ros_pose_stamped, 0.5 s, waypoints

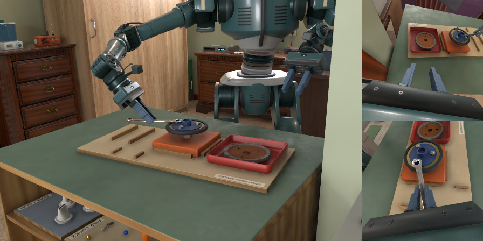R 496 -365 85, 8 64 -76, 99 -13 0, 12. L 445 57 158, 55 -45 -70, -64 -77 -1, 36. Base. Camera 1516 -157 396, -95 -11 -30, -10 99 -4
right_pose: {position: {x: 0.4958, y: -0.3646, z: 0.0846}, orientation: {x: -0.704, y: -0.620, z: -0.260, w: 0.228}}
right_gripper: {position: 0.0124}
left_pose: {position: {x: 0.4447, y: 0.0572, z: 0.1579}, orientation: {x: 0.868, y: -0.312, z: 0.365, w: 0.128}}
left_gripper: {position: 0.0360}
base: {forward: 0.0000, left: 0.0000, turn_left: 0.000}

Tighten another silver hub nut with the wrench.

right_pose: {position: {x: 0.4877, y: -0.3567, z: 0.0871}, orientation: {x: -0.735, y: -0.591, z: -0.260, w: 0.208}}
right_gripper: {position: 0.0000}
left_pose: {position: {x: 0.4449, y: 0.0571, z: 0.1577}, orientation: {x: 0.869, y: -0.310, z: 0.363, w: 0.127}}
